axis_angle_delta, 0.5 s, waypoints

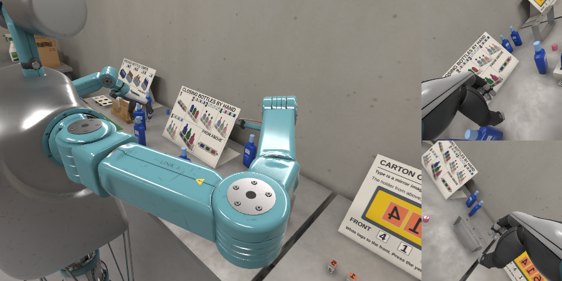R 462 -373 307, 1 1 -100, 96 27 1, 48, tips 15 16 125, 22 78 126, 4 78 125. L 433 275 211, -1 -6 -100, -94 33 -1, 40, tips 15 -19 124, 21 -74 125, 4 -74 125. Base. Camera -94 -653 708, 63 59 -50, 70 -71 5

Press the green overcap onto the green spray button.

right position: 0.0 0.0 0.0; gripper: 4.7; thumb: 0.0 0.0 0.0; index: 0.0 0.0 0.0; middle: 0.0 0.0 0.0
left position: 1.9 13.0 -0.1; rotation: 0.96 -0.22 -0.18 2.2; gripper: 4.0; thumb: 0.0 0.0 0.0; index: 0.0 0.0 0.0; middle: -0.1 0.0 0.0
base: 0.0 0.0 0.0
